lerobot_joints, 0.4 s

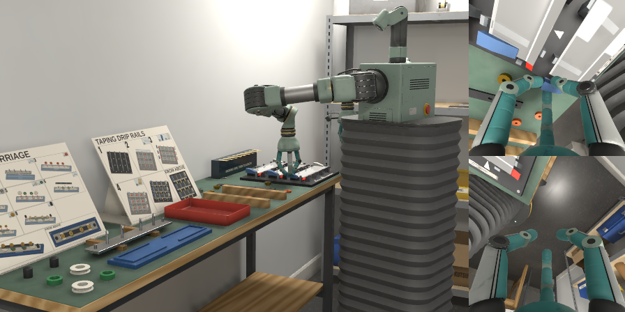R joints 105 53 -119 120 -112 86 -67, 406 -271 118, -6 0 -100, 27 -96 -2, 37, tips 0 -27 146, 23 14 147, -23 13 146. L joints 82 39 -104 118 -129 89 -51, 406 156 40, -3 -3 -100, -27 -96 4, 16, tips 0 16 146, 13 -8 146, -15 -8 145. Torso joints 436. Base. Camera -1134 2097 505, 68 -72 -16, -72 -69 0
{"right_j1.pos": 105.3, "right_j2.pos": 53.3, "right_j3.pos": -119.4, "right_j4.pos": 119.8, "right_j5.pos": -112.2, "right_j6.pos": 85.9, "right_j7.pos": -67.5, "right_grip.pos": 26, "right_thumb_x.pos": 0.0, "right_thumb_y.pos": -26.7, "right_thumb_z.pos": 146.2, "right_index_x.pos": 22.9, "right_index_y.pos": 13.5, "right_index_z.pos": 146.7, "right_middle_x.pos": -22.8, "right_middle_y.pos": 13.2, "right_middle_z.pos": 146.3, "left_j1.pos": 82.2, "left_j2.pos": 39.1, "left_j3.pos": -104.1, "left_j4.pos": 117.9, "left_j5.pos": -129.2, "left_j6.pos": 88.9, "left_j7.pos": -50.7, "left_grip.pos": 11, "left_thumb_x.pos": 0.0, "left_thumb_y.pos": 16.0, "left_thumb_z.pos": 146.1, "left_index_x.pos": 13.5, "left_index_y.pos": -7.7, "left_index_z.pos": 145.7, "left_middle_x.pos": -14.5, "left_middle_y.pos": -8.1, "left_middle_z.pos": 145.2, "t1.pos": 436.4, "forward.pos": 0.0, "left.pos": 0.0, "turn_left.pos": 0.0}

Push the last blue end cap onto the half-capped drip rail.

{"right_j1.pos": 105.3, "right_j2.pos": 53.3, "right_j3.pos": -119.4, "right_j4.pos": 119.8, "right_j5.pos": -112.2, "right_j6.pos": 85.9, "right_j7.pos": -67.5, "right_grip.pos": 26, "right_thumb_x.pos": 0.0, "right_thumb_y.pos": -26.1, "right_thumb_z.pos": 146.3, "right_index_x.pos": 23.0, "right_index_y.pos": 13.6, "right_index_z.pos": 146.6, "right_middle_x.pos": -22.5, "right_middle_y.pos": 13.1, "right_middle_z.pos": 146.6, "left_j1.pos": 80.7, "left_j2.pos": 39.3, "left_j3.pos": -102.9, "left_j4.pos": 117.1, "left_j5.pos": -128.2, "left_j6.pos": 86.5, "left_j7.pos": -51.7, "left_grip.pos": 1, "left_thumb_x.pos": 0.0, "left_thumb_y.pos": 12.5, "left_thumb_z.pos": 144.8, "left_index_x.pos": 11.6, "left_index_y.pos": -6.5, "left_index_z.pos": 144.8, "left_middle_x.pos": -11.5, "left_middle_y.pos": -4.1, "left_middle_z.pos": 143.2, "t1.pos": 436.4, "forward.pos": 0.0, "left.pos": 0.0, "turn_left.pos": 0.0}
